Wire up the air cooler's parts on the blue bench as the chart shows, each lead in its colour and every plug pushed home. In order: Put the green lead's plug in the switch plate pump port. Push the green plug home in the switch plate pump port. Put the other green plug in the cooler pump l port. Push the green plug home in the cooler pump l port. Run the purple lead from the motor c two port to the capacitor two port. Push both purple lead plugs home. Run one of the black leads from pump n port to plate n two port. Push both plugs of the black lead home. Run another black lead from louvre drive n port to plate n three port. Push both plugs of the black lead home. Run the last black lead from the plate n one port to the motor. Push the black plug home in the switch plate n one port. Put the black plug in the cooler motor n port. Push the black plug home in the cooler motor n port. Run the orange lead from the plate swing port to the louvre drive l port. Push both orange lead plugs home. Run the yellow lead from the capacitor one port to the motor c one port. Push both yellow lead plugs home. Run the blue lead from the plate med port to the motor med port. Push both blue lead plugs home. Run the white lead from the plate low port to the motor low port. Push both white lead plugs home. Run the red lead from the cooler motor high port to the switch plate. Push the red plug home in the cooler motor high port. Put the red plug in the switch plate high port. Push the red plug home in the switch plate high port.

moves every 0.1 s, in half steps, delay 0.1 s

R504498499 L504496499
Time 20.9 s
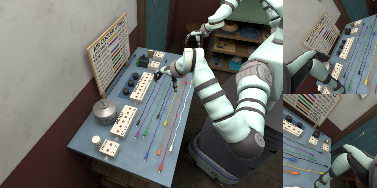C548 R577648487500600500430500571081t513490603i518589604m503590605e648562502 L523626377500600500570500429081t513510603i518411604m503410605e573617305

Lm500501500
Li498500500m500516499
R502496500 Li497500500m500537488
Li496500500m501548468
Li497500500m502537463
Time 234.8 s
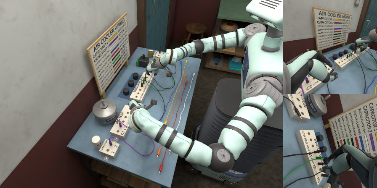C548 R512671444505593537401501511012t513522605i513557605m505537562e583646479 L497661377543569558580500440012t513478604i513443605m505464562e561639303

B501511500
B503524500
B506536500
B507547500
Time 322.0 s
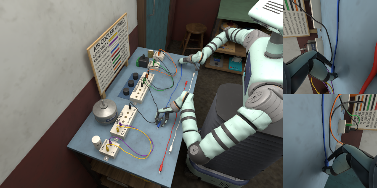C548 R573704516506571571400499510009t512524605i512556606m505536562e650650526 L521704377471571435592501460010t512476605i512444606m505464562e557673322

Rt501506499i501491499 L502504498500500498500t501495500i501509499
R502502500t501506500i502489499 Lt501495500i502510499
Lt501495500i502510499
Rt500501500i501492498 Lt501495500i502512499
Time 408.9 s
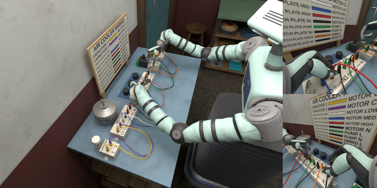C548 R512671477493569428400500509012t512522604i513556605m505537562e605665487 L493688437543569558580501440000t515471605i514456606m505463561e539664340

L503522495t499489496i501507496m500500497
L502516498t500486496i502511495
Lm500500497
Lm500500497
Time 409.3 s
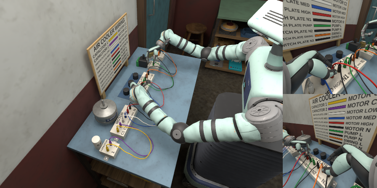C548 R512672477493569428400500509012t512522604i513556605m505537562e605665487 L493690437543569558580501440000t516469604i515455605m505463557e539665341

hold
Lt499491497i501509497
L504508497t499497499i500503499m500500501
L504502497t500501500i500499500
L504498497t500502500i500499500
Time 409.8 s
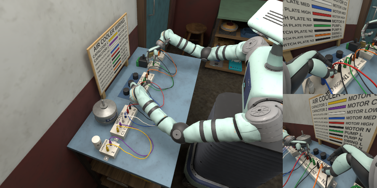C548 R512672477494569428400500509012t512522604i513556605m505537562e605665487 L493690437543569558580500440000t516469605i515454606m505463556e539665340

L504494497t500502500i500498500
R502494498 L501484494t500502500i500498500
R504492497 L500472488t499506500i499493500m500500501
R506490497 L500458480t498507500i498491499m500500503
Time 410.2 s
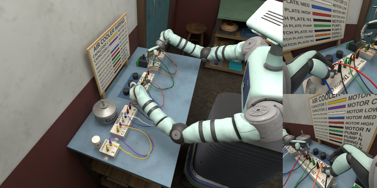C548 R512672477494569428400500509012t512522604i513556605m505537562e605665487 L493688437543569558580500440001t516471605i515452606m505463557e539665339

R512488498 L503448471m500500504
R532482498 L519446460t498503500m500500504
R553478498 L537450448
R563476498500498500500 L550450441
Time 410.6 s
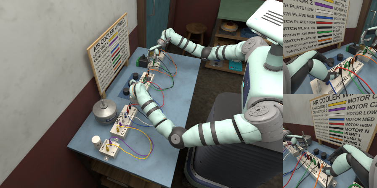C548 R517669477493570428400500509012t512522604i513556605m505537562e611666490 L495677429543570558580500440012t514477605i513443605m505463561e537664328

R567476499e548510517 L553450439t499501500m500500501
R569476499e550508515 L551450437
R567476499e550504517 L549454439
R559478499 L543460449
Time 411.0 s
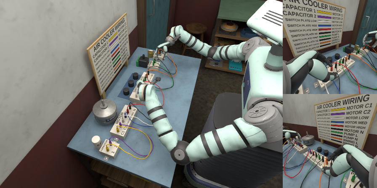C548 R531664477493570429400499509012t512522604i513556605m505537562e623668494 L506667416542570558581501441013t513478605i513443605m505463562e538663312

R546484497 L535468461
R524490499 L520480478
R508496500 L506492491
hold
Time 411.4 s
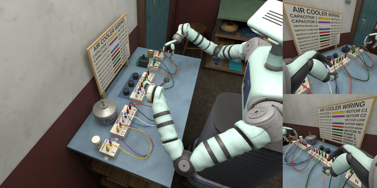C548 R539662477494570428400500509012t512522604i513556605m505537562e628668496 L512662409542570558580500441013t513478605i513443605m505463562e538661307

hold
hold
hold
hold
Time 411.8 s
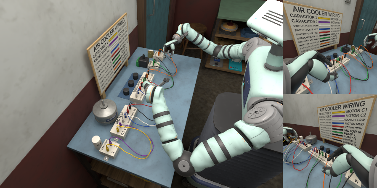C548 R539662477494569428400500508012t512522604i513556605m505537562e628668496 L512662409543569558580500440013t513478605i513443605m505463562e538661307

hold
hold
hold
hold
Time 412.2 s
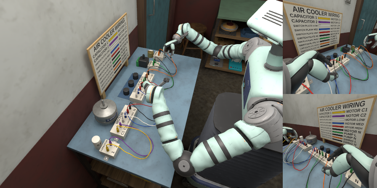C548 R539662477494569428400500508012t512522604i513556605m505537562e628668496 L512662409543569558580500440013t513478605i513443605m505463562e538661307

hold
hold
hold
hold
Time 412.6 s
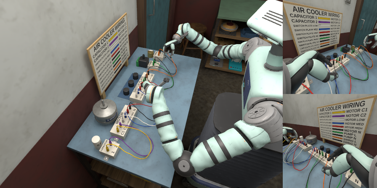C548 R539662477494569428400500508012t512522604i513556605m505537562e628668496 L512662409543569558580500440013t513478605i513443605m505463562e538661307

done
